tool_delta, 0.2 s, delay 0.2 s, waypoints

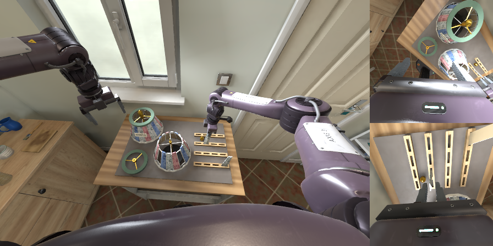R 152 641 432, 0 100 0, -7 0 -100, 20. L -332 406 365, 0 100 0, 81 0 58, 110. Base. Camera 806, 0 78 62, 100 0 0

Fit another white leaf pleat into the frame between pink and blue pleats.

R499500500499499500480 L500500500500500502500 B500500500
